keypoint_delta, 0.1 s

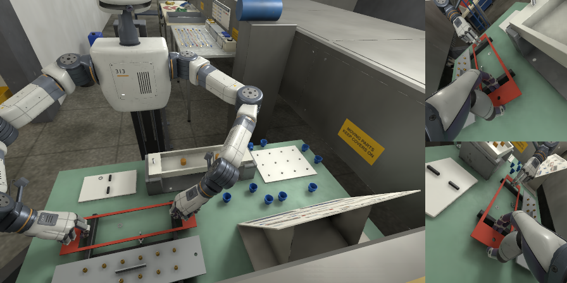R -396 657 299, -1 100 0, 97 1 24, 40, tips 15 19 124, 24 74 125, 6 74 125, -10 40 58, -21 40 53. L -51 656 385, 0 100 0, 97 0 24, 40, tips 15 -21 124, 23 -75 125, 7 -75 125, -10 -40 60, -21 -40 55. Base. Camera 690, 3 65 76, 100 -5 0

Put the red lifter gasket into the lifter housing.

R500496500515500504485500496t501519496i499489498m500490497r500501498l500501499 L500496500486500496514500504t501480496i499510498m500510498r500499497l500499498
